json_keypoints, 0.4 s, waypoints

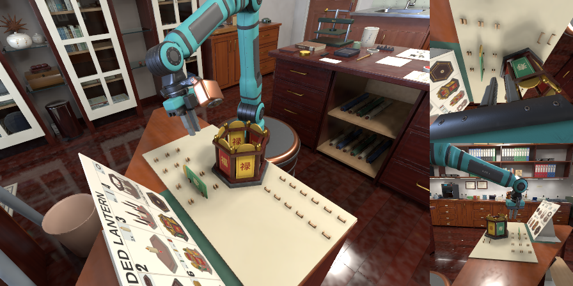R 682 178 180, -5 33 -94, -99 -14 0, 18. Base. Camera 1069 625 546, -59 -55 -58, -65 76 -5
{"arm": {"points": [688.1, 138.3, 293.5, 700.9, 180.7, 180.3, 663.3, 175.5, 180.5]}, "base": [0.0, 0.0, 0.000]}

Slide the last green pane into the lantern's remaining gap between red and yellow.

{"arm": {"points": [717.1, 72.7, 208.9, 750.4, 154.8, 125.7, 712.9, 161.1, 125.6]}, "base": [0.1, -0.2, 0.000]}
